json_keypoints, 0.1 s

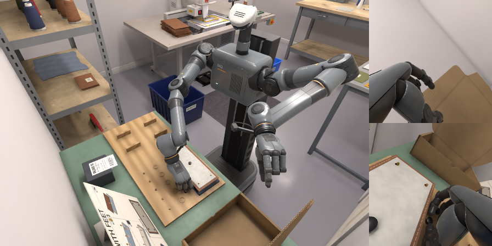R 631 186 12, 2 3 -100, 17 98 3, 6, tips 17 30 108, 25 62 109, 6 44 75, -13 40 67. L 578 495 343, 47 51 -72, -49 -53 -70, 29, tips 17 -15 124, 26 -78 125, 6 -44 75, -13 -40 67. Base. Camera 997 610 884, -50 -56 -66, -74 67 -1
{"right": {"points": [628.8, 183.3, 131.8, 628.5, 173.6, 11.4, 633.0, 199.4, 12.2], "thumb": [17.4, 30.0, 107.9], "index": [25.3, 61.8, 109.2], "middle": [5.6, 43.5, 74.9], "ring": [-13.1, 39.8, 66.9]}, "left": {"points": [521.9, 433.8, 429.4, 566.3, 482.4, 326.1, 590.3, 508.3, 360.3], "thumb": [16.5, -15.1, 123.7], "index": [26.3, -77.8, 125.3], "middle": [5.6, -43.6, 75.2], "ring": [-13.1, -40.1, 66.8]}, "base": [0.0, 0.0, 0.000]}

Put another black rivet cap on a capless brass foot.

{"right": {"points": [628.9, 183.5, 130.8, 629.0, 175.9, 10.5, 632.7, 197.4, 11.1], "thumb": [17.4, 31.5, 107.9], "index": [25.3, 56.9, 109.2], "middle": [5.6, 43.5, 75.0], "ring": [-13.1, 39.8, 67.0]}, "left": {"points": [521.8, 433.6, 429.5, 566.1, 482.2, 326.1, 590.2, 508.2, 360.5], "thumb": [16.6, -14.9, 123.7], "index": [26.6, -77.8, 125.2], "middle": [5.6, -43.7, 75.3], "ring": [-13.1, -40.1, 66.9]}}
